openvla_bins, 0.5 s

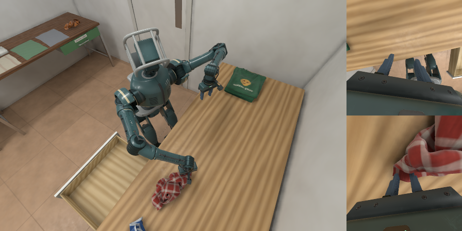R 91 377 1040, 3 56 83, -97 23 -12, 27. L 216 -130 1042, 3 58 82, -87 42 -27, 55. Base. Camera 1902, -4 -57 -82

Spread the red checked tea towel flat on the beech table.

128 132 133 128 128 128 64 128 128 128 128 128 128 126 128 128 128
